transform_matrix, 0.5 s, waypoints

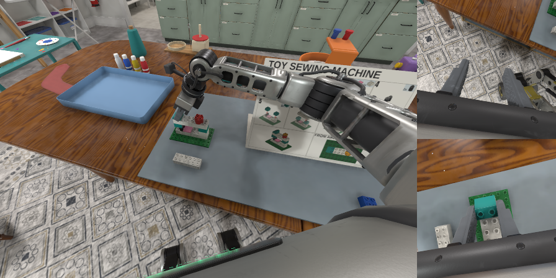R 530 -14 111, 22 40 -89, 88 -47 0, 31. L 257 447 353, 47 -17 -86, -34 -94 0, 54. Base. Head -14 52. Camera 112 -18 485, 60 -15 -79, -24 -97 0
right matrix: 0.422 0.880 0.218 0.530 0.782 -0.475 0.404 -0.014 0.459 0.000 -0.888 0.111; gripper: 0.031
left matrix: 0.811 -0.344 0.473 0.257 -0.297 -0.939 -0.174 0.447 0.504 0.001 -0.864 0.353; gripper: 0.054
base: 0.000 0.000 0.000
head: -0.241 0.908

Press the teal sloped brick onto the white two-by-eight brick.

right matrix: 0.424 0.880 0.215 0.529 0.783 -0.475 0.401 -0.014 0.455 -0.002 -0.890 0.110; gripper: 0.021
left matrix: 0.812 -0.344 0.471 0.258 -0.297 -0.939 -0.174 0.447 0.503 0.002 -0.864 0.352
